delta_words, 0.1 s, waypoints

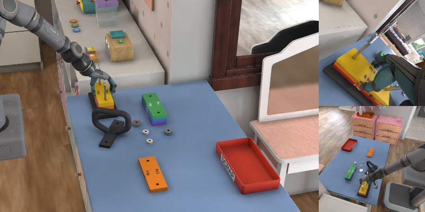R -203 1016 1767, 0 100 0, 97 0 26, 49, tips 13 10 105, 20 72 105, 5 72 105. Base. Camera 1081, 1 52 85, 100 -2 0

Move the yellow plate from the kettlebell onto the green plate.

R up 6 tipaway 0 close 15t505548479i498472494m499472491 B500500500
